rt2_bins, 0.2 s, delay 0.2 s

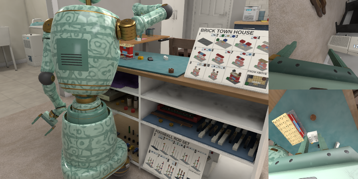R 540 -216 938, -1 -1 -100, 64 -77 0, 30. L 18 392 362, -43 63 -64, -4 70 72, 110. Base. Camera -1089 -561 1148, 91 21 -36, 22 -97 -1

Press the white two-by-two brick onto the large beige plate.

0 128 162 125 127 127 141 254 128 128 128 128 128 128 0 128 128 128
